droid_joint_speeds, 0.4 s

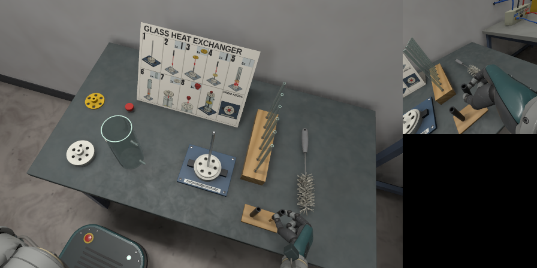R joints -27 49 46 83 96 -50 13, 418 -584 137, 54 57 -62, 72 -69 0, 3, tips 15 34 124, 16 60 125, 6 44 64, -10 41 57, -21 40 52. Torso joints 665. Base. Camera 184 -397 918, 43 14 -89, 39 -92 4

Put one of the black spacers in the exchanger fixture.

[-0.26, 0.08, 0.11, 0.53, -0.66, 0.29, 1.12, 1.00, 0.000, 0.000, 0.000, 0.000, 0.000, 0.000, 0.000, 0.001, -0.003, -0.001, 0.005, -0.004, -0.001, 0.002, -0.002, 0.000, 0.000, 0.000, 0.000]
